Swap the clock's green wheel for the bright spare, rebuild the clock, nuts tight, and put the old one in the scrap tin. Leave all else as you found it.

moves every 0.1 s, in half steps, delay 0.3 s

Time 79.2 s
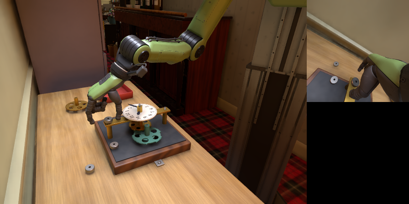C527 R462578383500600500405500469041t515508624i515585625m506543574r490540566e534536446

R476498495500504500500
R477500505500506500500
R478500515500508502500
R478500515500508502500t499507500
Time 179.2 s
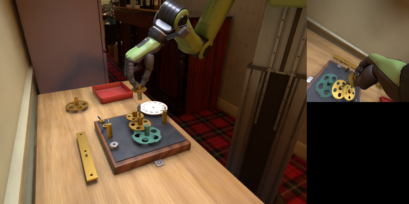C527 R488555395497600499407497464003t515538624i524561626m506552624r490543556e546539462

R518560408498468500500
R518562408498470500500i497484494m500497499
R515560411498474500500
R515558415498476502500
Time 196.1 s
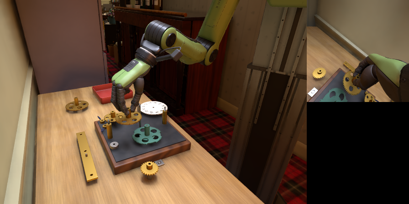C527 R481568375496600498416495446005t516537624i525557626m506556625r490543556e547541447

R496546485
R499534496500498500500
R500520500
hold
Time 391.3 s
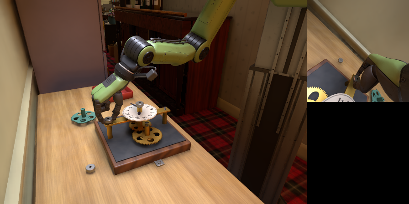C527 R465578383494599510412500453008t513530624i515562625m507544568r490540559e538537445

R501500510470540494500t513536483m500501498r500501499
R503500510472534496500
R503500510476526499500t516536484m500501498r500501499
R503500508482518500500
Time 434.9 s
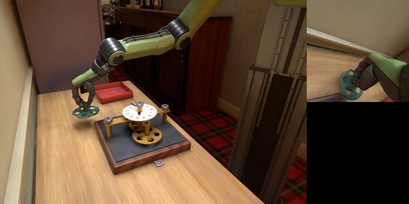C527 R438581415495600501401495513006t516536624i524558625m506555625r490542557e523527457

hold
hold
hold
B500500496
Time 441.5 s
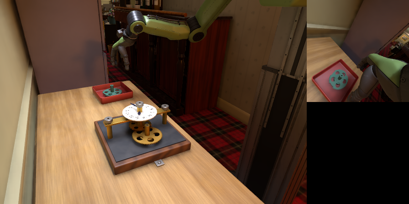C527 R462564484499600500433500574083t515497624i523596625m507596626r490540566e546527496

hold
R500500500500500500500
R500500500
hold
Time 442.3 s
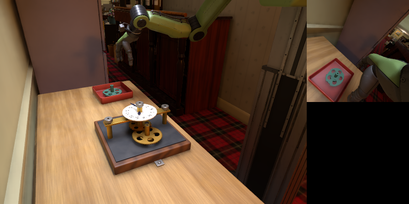C527 R466560485500600500439500579083t515497624i523596625m507596626r490540566e547526498

hold
hold
hold
hold
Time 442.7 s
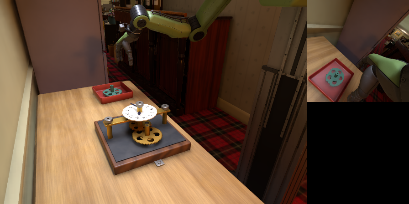C527 R466560485500600500439500579083t515497624i523596625m507596626r490540566e547526498

done
